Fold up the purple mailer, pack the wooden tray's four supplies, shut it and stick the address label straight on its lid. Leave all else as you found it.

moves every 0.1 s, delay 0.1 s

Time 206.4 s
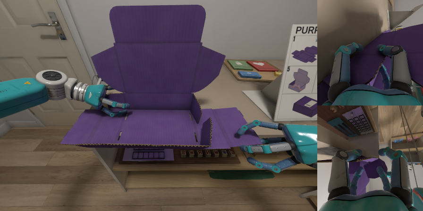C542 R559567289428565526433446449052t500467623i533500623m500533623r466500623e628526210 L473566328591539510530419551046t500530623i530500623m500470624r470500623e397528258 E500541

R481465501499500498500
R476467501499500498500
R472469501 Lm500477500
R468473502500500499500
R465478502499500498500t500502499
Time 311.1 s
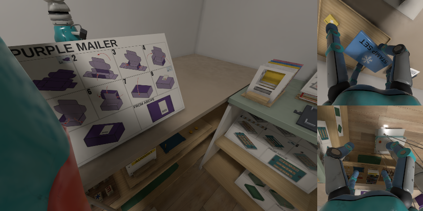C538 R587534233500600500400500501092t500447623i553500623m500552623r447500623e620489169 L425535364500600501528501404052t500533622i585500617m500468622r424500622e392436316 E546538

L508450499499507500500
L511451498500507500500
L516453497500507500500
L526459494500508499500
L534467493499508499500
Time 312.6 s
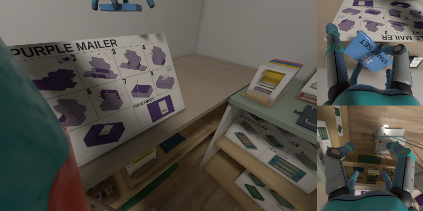C538 R587533233500600500400500501092t500447623i553500623m500552623r447500623e620488169 L481494351500600500486500401052t500533622i585500617m500468622r424500622e414458342 E546538

L528496493500505500500e528505512
L509498497e508499503
hold
hold
hold
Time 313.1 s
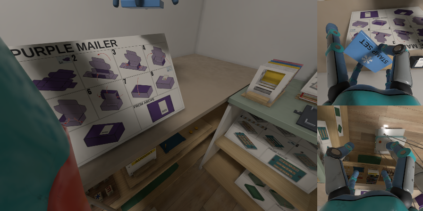C538 R587534233500600500400500501092t500447623i553500623m500552623r447500623e620489169 L491493349500600500481500402052t500533622i585500617m500468622r424500622e422460345 E546538

hold
B498500503
L499498499 B491500510
B482500521
R497497498 L496497497 B472500533
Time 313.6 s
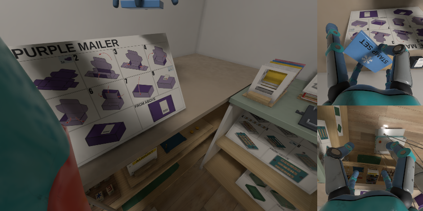C538 R587534232500600500400500501092t500447623i553500623m500552623r447500623e619488168 L491493349499600500481500402052t500533622i585500617m500468622r424500622e421460344 E546538

B463500544
B455501556
L498498499 B449501566
R500499500 B443501579
L498498499500499499500 B438501590
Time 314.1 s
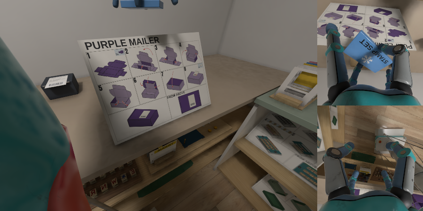C538 R587534233500600500400500501092t500447623i553500623m500552623r447500623e620489169 L491493349500600500481500402052t500533622i585500617m500468622r424500622e421460345 E546538

B435502598
R499499500 L499498499 B434502604
B435502607
B438503606
R501499500500499500500 B442504603
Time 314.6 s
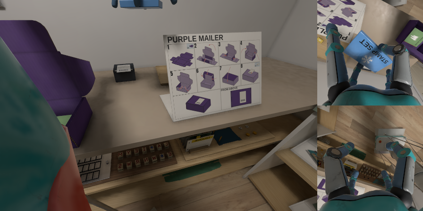C538 R587534233500600500400500501092t500447623i553500623m500552623r447500623e620489170 L490493349501600500482500402052t500533622i585500617m500468622r424500622e421460345 E546538

B448505596
B453506590
L501499500500500501500 B460506583
R500499499 L501499500 B468507571
B476508560
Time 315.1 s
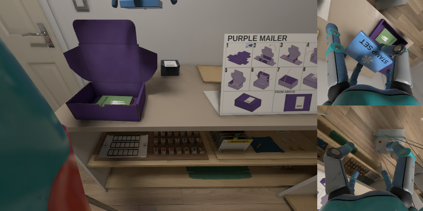C538 R587533233500600500400500500092t500447623i553500623m500552623r447500623e621489170 L490492349500600500482500402052t500533622i585500617m500468622r424500622e421460345 E546538

B486508548
R501499500500501500500
L502499501
R501500500 L503500501500501500500
R500499497 L502498498
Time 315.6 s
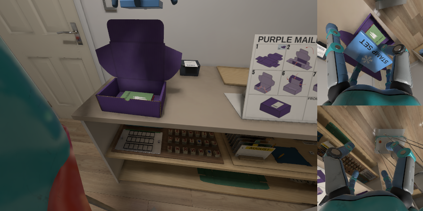C538 R587534233500600500400500501092t500447623i553500623m500552623r447500623e620489169 L491493349500600500481500402052t500533622i585500617m500468622r424500622e421460344 E546538

hold
R499498499
hold
L500499500
R499499499
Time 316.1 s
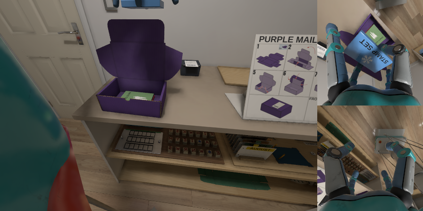C538 R587534233500600500400500501092t500447623i553500623m500552623r447500623e620488169 L491493349500600500481500402052t500533622i585500617m500468622r424500622e422460345 E546538

hold
L493504496 B500500500
L480515489
L472527487
L474537491
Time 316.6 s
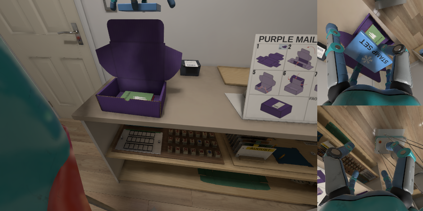C538 R587534233500600500400500501092t500447623i553500623m500552623r447500623e620489169 L487496347500600500481500402052t500533622i585500617m500468622r424500622e417459343 E546538

L482544498500499500500
L489547503
L492549505
L491548505
L491547505
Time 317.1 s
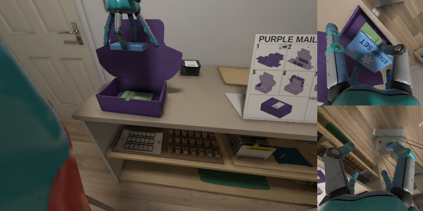C538 R587534233500600500400500501092t500447623i553500623m500552623r447500623e620489169 L478522347500600500482500402052t500533622i585500617m500468622r424500622e406463338 E546538

L491548505
L494545508
L498538512501500500500
L501533514
L501533511
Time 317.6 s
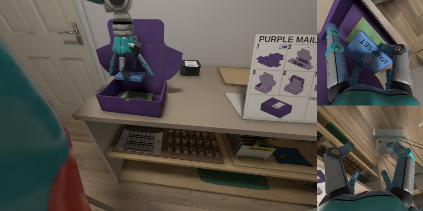C538 R587534233500600500400500501092t500447623i553500623m500552623r447500623e620489169 L476544351500600500482500402052t500533622i585500617m500468622r424500622e407472339 E546538

L500533507
L499531503
L499527500
L500524499
L500519499
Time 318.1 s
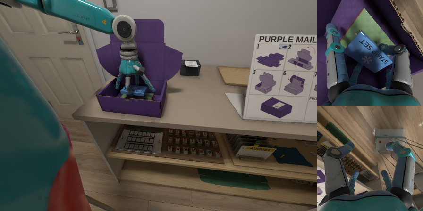C538 R587534233500600500400500501092t500447623i553500623m500552623r447500623e620489169 L476562354500600500482500402052t500533622i585500617m500468622r424500622e410483340 E546538

L499514499
L499508500t500487496m500518494
Lt500499500m500502500
Lt500501500m500499500
Lt500502500m500497500
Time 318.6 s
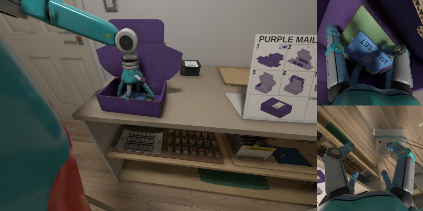C538 R587534233500600500400500501092t500447623i553500623m500552623r447500623e620489169 L477569354500600500482500402053t500534623i585500617m500468622r424500622e411487339 E546538

Lt500503500m500497500
Lm500497500
hold
Lt500500499m500498500
Lt500499500m500499500
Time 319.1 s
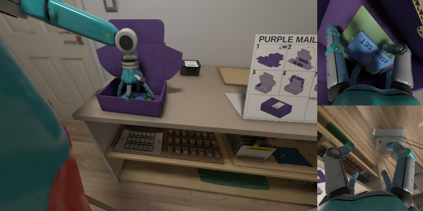C538 R587534233500600500400500501092t500447623i553500623m500552623r447500623e620489169 L477569354501600500482500402060t500538623i585500617m500464622r424500622e411487339 E546538

Lt500499500
hold
hold
L500482499t500496501i511500491m500504501r480500486
L500465499
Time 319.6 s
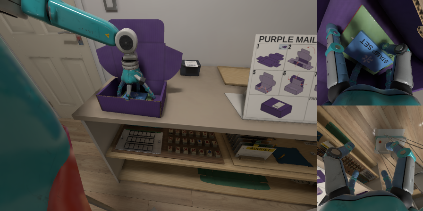C538 R587534233500600500400500501092t500447623i553500623m500552623r447500623e620489169 L477569354500600500482500402060t500537623i585500617m500464622r424500622e411487339 E546538

L500453497t500496500m500504500r483500488
L499449493m500502500
L498447487t500493498i500500499m500509497r498500499
L497449482t500490497i497500502m500514496r502500502
L501450485t500494498i498500502m500510497r502500502
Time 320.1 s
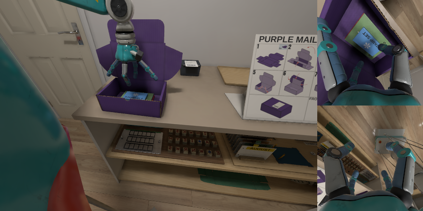C538 R587534233500600500400500501092t500447623i553500623m500552623r447500623e620489169 L476545351500600501482501402049t500531623i596500609m500469623r404500609e407473339 E546538

L505452491t500502501i501500500m500498501r501500500
L507453495t500508502i502500498m500490503r498500498
L507453496499500500500t500507502m500490503
L507453494
L508452495i503500497e506487502
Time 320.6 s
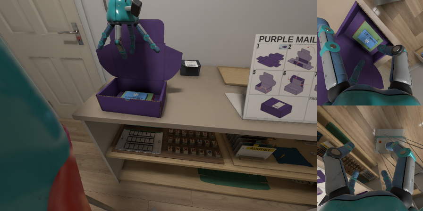C538 R587534233500600500400500501092t500447623i553500623m500552623r447500623e620489169 L478520346500600500482500402048t500531623i594500610m500470623r405500609e406462338 E546538

L510453497i503500497
L514455501
R500498500 L521462507i503500497
L526470512
L518483509
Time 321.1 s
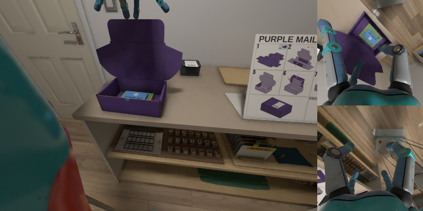C538 R587533233500600500400500501092t500447623i553500623m500552623r447500623e620488169 L485496347500600500482500402051t500532623i593500611m500468623r404500608e414459342 E546538

hold
hold
hold
hold
hold
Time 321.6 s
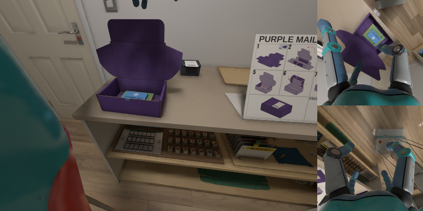C538 R587533233500600500400500501092t500447623i553500623m500552623r447500623e620488169 L490492349500600500482500402051t500532623i593500611m500468623r404500608e420460345 E546538

B502500498
B507500490
B515500479
R501500500 L502500501 B524499465
L503500501 B531498453
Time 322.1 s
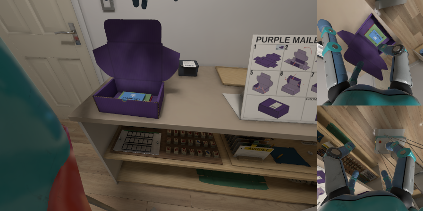C538 R587533233501600500400501501092t500447623i553500623m500552623r447500623e621489169 L490492349500600500482501402051t500532623i593500611m500468623r404500608e421460345 E546538

B538497443
L502499500 B544495437
B551493433
R502500499 B556492432
B559491432
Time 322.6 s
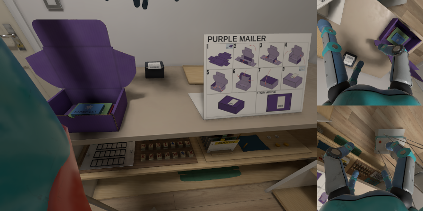C538 R587533232501600500400501501092t500447623i553500623m500552623r447500623e621489169 L490492349500600500482500402051t500532623i593500611m500468623r404500608e421460345 E546538

B560489434
B561487441
R500499500 B560486442
B559484443
B555483447
